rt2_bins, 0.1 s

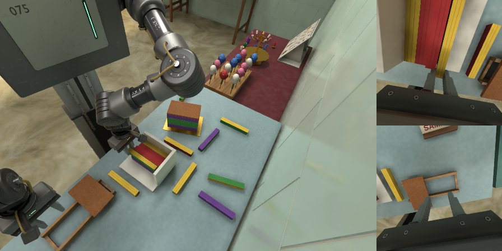R 380 -290 156, 0 0 -100, 22 -98 0, 42. L 286 5 68, 0 0 -100, 22 -98 0, 18. Base. Camera 708 -108 741, -41 45 -79, 69 72 5

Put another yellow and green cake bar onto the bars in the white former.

0 128 128 128 128 128 128 158 129 128 128 128 128 128 221 128 128 128
